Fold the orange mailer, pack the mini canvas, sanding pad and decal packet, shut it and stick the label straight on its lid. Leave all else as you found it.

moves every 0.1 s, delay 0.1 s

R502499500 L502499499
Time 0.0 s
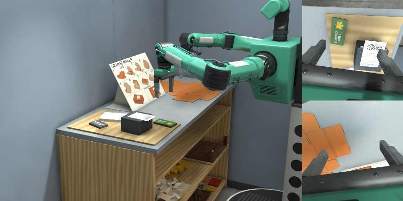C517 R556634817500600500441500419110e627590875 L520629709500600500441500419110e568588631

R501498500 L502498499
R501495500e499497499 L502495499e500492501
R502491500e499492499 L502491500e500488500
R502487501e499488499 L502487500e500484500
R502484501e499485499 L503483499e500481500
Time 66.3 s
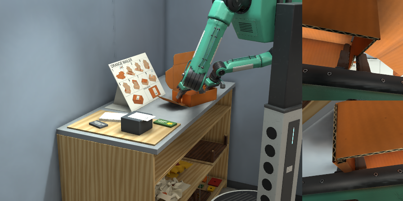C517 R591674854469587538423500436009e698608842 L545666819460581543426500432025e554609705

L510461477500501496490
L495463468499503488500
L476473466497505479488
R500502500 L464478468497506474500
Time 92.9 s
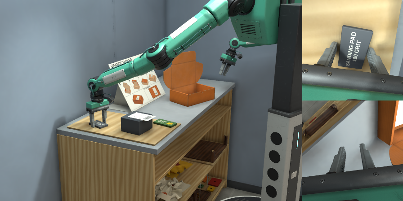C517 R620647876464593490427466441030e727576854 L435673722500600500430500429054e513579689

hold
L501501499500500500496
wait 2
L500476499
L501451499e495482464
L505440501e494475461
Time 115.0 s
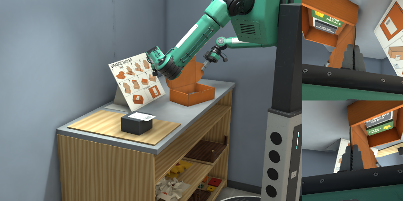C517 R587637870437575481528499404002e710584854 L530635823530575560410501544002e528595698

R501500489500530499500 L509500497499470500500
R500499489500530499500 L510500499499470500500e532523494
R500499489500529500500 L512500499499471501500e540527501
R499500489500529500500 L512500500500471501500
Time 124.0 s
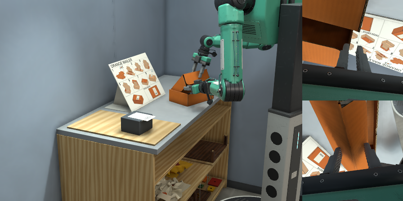C517 R573638835473596495565515426047e679587853 L553647804440524576424511436005e594615672

L484499490496506478500
L483499489494507476500
L483499489493508474500
L482499491493508473500
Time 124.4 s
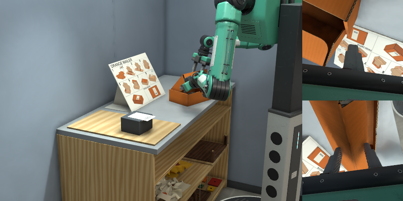C517 R573638835473596495566515426047e679587853 L546646800459547578425532442000e571610665

L481500495493509473500
L481501502492509475500
L481502512492509478500
L483504519493509481500
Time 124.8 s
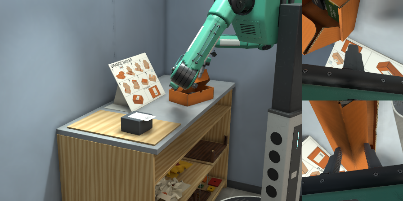C517 R573638835473596495566514426047e679587853 L538646799492566575434553447000e535593667

L482505525493510484500
L481507532493510486500e469483551
L481508539493510487500e488501555
L483509543493512486500e500511563
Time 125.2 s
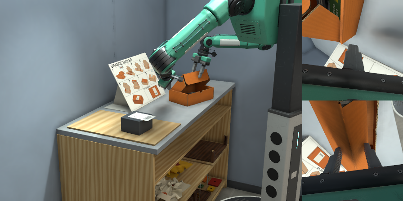C517 R573638835473596495566514426047e679587853 L528650812523573565441563449000e515582691

L485508547494513485500
L500510549495510487500
L516512548496507491500
L531514542497504496500
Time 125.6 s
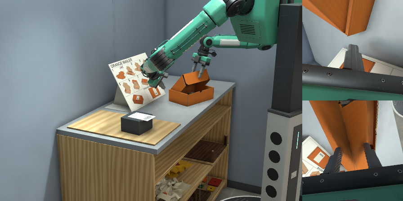C517 R572638835473596495566514426047e679587853 L525655833547570553447571453000e521587721

L541514535
L547515527
L544513520e518507521
L528508510
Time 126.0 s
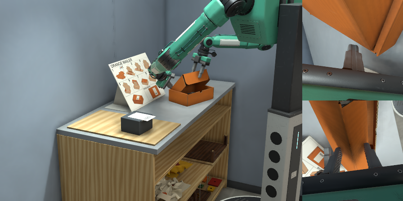C517 R573638835473596495566515426047e679587853 L543661848550570550447571453000e530591734

L509502503
R500500499
hold
R500502498501500502495
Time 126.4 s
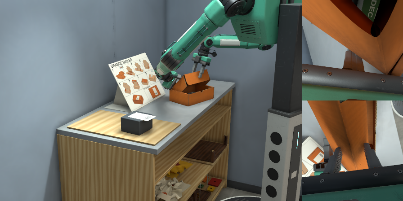C517 R573638835473596495566514426046e680587853 L547663849550571550447571453000e531591735

R503510495510500509500
R507519492518500516500
R508520491518500517500
R507518492514500514506
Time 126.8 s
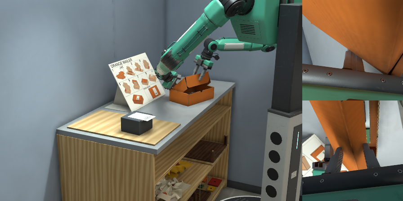C517 R575644833459590511562537431043e689592849 L547663849550571550447571453000e531591735

R507519492511500511500
R507519492508500508500
R504512494504500504500
hold
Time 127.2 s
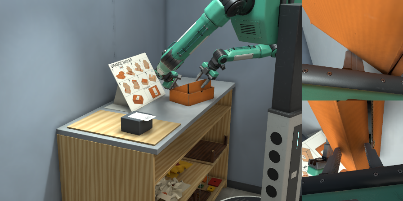C517 R577651830446581524555555438050e695597843 L547663849550571550447571453000e531591735

hold
hold
L501499499
R500500499
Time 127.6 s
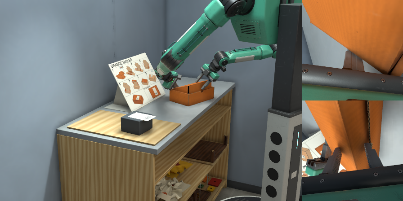C517 R577652830446581525555556438050e695597842 L547663849550571550447571453000e531591735

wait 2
R503503497503503495500
R506505495505507489530
R507505494505509487500
R507506495505508487500
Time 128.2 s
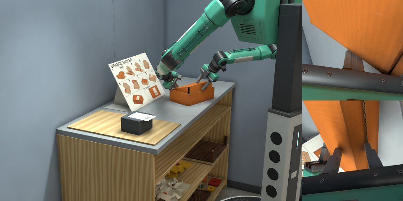C517 R579653828457584532556553436059e689600840 L547663849550571550447571453000e531591735

R507509495501505490500
R506512495496502492500
R505516496493500493500
R504517497493500494500
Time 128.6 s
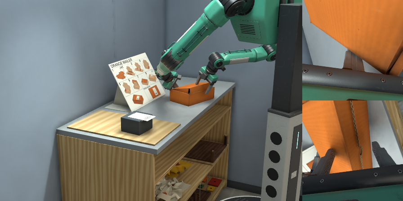C517 R581658826471590533560544433080e685601837 L547663849550571551447571453000e531591735

R502513498
R501508499499500499500
hold
hold
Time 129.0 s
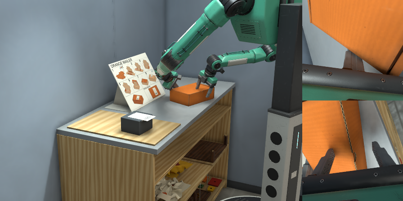C517 R582662826475592529561538431080e684601837 L547663849550571551447571453000e531591735

hold
R502478503497499500500 L488479493500501501500
R503455509495499500500 L477460484499502504534
R504453523489498503500 L477465465495506511500
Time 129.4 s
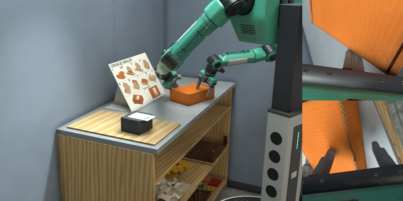C517 R582659826475593527561537430079e685601838 L545660848550571550447571453000e529590733

R507464536482497505500 L486479448491511518500
R509469545479496506500 L490487440489513521500
R510471546479496506500 L492488439488513522500e472471471
R510471546479497506500 L491489438488513523500
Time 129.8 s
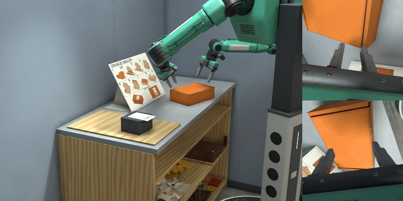C517 R585640843467594500563522425079e697588852 L537648825534588533423546456034e511576715

R509471546478497507500 L490489438488514523500
R509471545478496507500 L489488438487514522500
R508472541480496506500 L489488439488513522500
R505482524488498504500 L489489439489513521500
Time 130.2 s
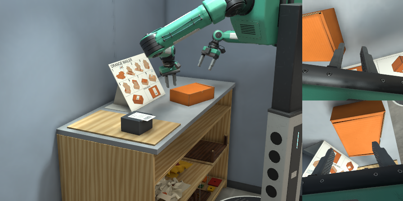C517 R589628864459585469565504424079e702580859 L532643798505599513405509469034e504566703

R502493506 L489490438490513520500
R501499498499500500500 L488490438491514519500e494482471
L487493439493514517500e496481467
L486496441496513514500e499480460
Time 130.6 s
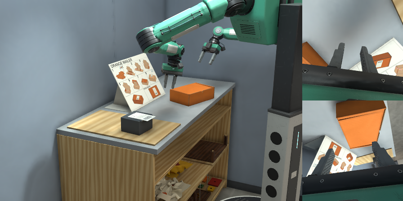C517 R590625868457582462566500425079e702580859 L526639772476597502403477489034e501558688

L487499442498513511500
L487501442499513509500
L487502442500513507500
L487502443500514506500
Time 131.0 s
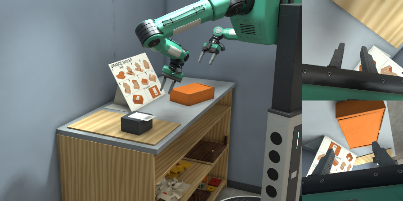C517 R590625868457582462566500425079e702580859 L520639747462592507408461508034e503546666

L487503444501514506500
L487503444501513506500
L487503443501513507500
L487502444501513507500
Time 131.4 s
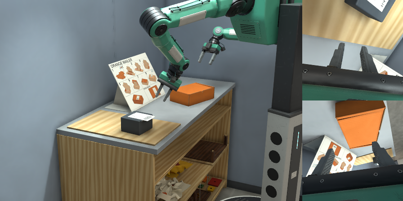C517 R590625868457582462566500425079e702580859 L513641722456588517416453526034e510530646

L488502444501513506500
L488502444502514506500
L489502448501513506500
L494501468500508503500
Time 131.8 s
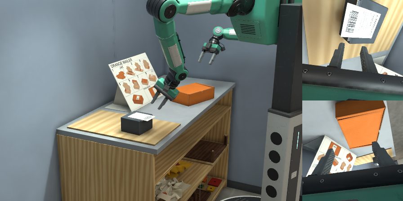C517 R590625868457582462566500425079e702580859 L507642697452583528428444541034e516516637

hold
L501499500
hold
hold
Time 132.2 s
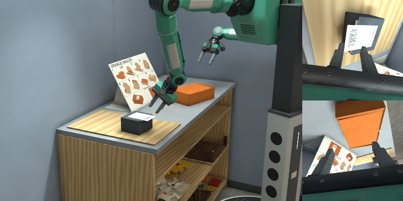C517 R590625868457582462566500425079e702580859 L506642692452582530430443544034e517515637

hold
R503499499 L502499500
R503499499 L502499501
hold
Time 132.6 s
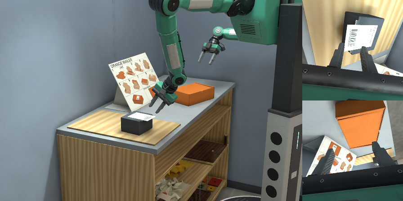C517 R590625868457582462566500425079e702580859 L506642692452582530430443544034e517515637

R502499500
hold
hold
L497515501
L492530504
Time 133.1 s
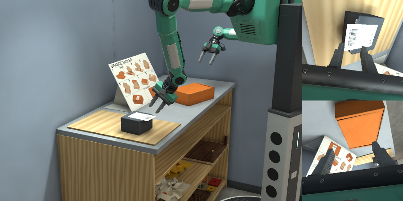C517 R590625868457582462566500425079e702580859 L506643693452582530430443544034e516517638

L486529508
L482519510
L488504508
L496492503500499501486
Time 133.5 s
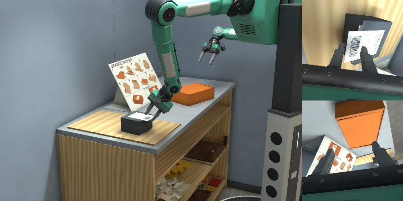C517 R590625868457582462566500425079e702580859 L499654696452583530430444544034e513525641

L498486502
L497486502501500501500
L499492501
L500496501
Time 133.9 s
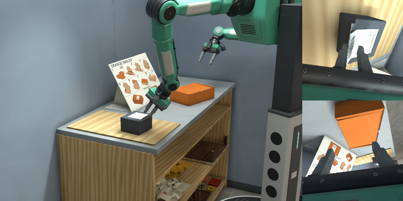C517 R591625868457582462566500425079e702580859 L498649697451582530430443543020e514522640

hold
L502498500500500500488
hold
hold
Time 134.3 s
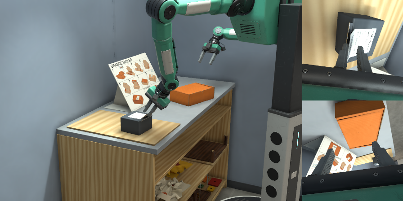C517 R590625868457582462566500425079e702580859 L498649697452582530430443543006e514521640

hold
L501498500500500500494
hold
L502499499
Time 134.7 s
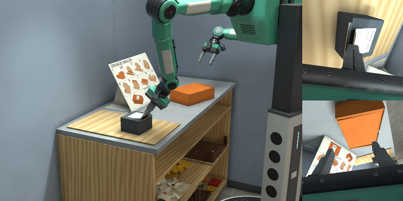C517 R590625868457582462566500425079e702580859 L497649697452582530430443543000e514521640

hold
hold
hold
L496487502
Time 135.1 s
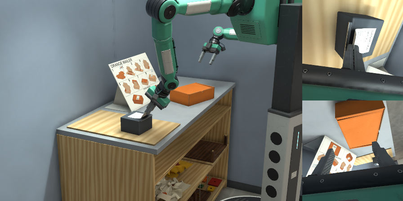C517 R590625868457582462566500425079e702580859 L497649697452582530430443543000e514521640

L491474505
L488467507e511479488
L491464508e514478486
L498459513
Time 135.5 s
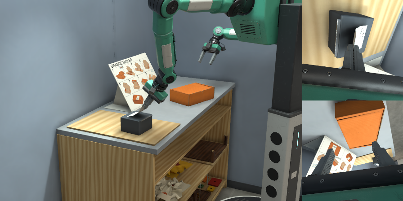C517 R590625868457582462566500425079e702580859 L493638700452582530430443543000e519512635

L506458519501501501500
L517472533501502502500
L526489545501502502500
L530498551502502502500
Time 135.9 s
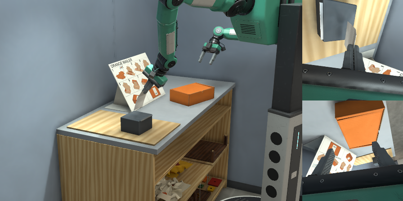C517 R591625868457582462566500425079e702580859 L498624711451581532432442544000e519511635

L530499552502503503500
L530498552502503503500
L531497551502503502500
L531497550502503502500
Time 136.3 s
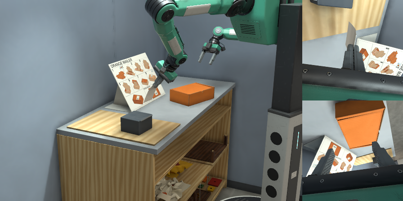C517 R590625868457582462566500425079e702580859 L509624731450579535435439545000e512524642

L531498551502503502500
L530498551502502502500e485547548
L530498551501502502500
L531499551502503503500
